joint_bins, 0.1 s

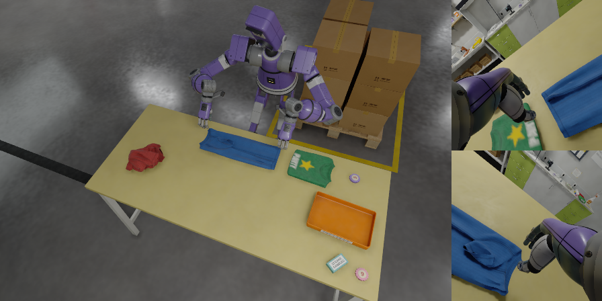R joints 63 53 -25 124 49 -97 41, 479 -242 172, -9 0 -100, 100 1 -9, 39, tips 15 20 124, 21 74 125, 4 74 125, -12 74 122. L joints 66 45 -29 127 44 -104 47, 473 198 173, -9 0 -100, -100 -2 9, 39, tips 14 -20 124, 21 -74 126, 4 -74 126, -12 -74 122. Torso joints 422. Base. Camera 1469 346 1432, -53 -27 -80, -38 92 -5

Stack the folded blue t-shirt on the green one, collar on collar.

127 128 128 128 128 129 128 105 128 128 128 128 128 128 128 128 128 128 128 128 129 127 127 128 128 127 128 103 128 128 128 128 128 128 128 128 128 128 128 128 128 129 137 128
